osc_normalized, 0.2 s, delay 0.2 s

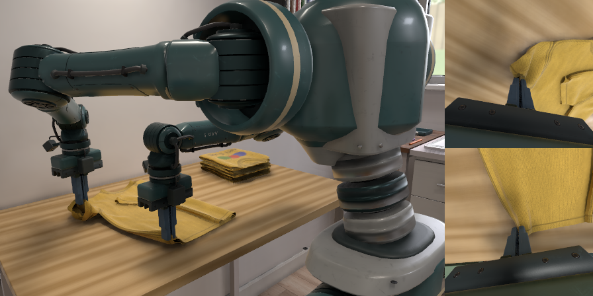R 298 204 835, 0 1 -100, 13 -99 -1, 3. L 562 293 862, 1 1 -100, 25 -97 -1, 2. Base. Camera -305 561 1186, 74 -63 -23, -65 -76 -2

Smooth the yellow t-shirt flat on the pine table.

[0.006, -0.042, 0.037, 0.000, 0.000, 0.000, 0.92, -0.002, -0.093, 0.078, 0.000, -0.002, -0.022, 0.93, 0.000, 0.000, 0.000]
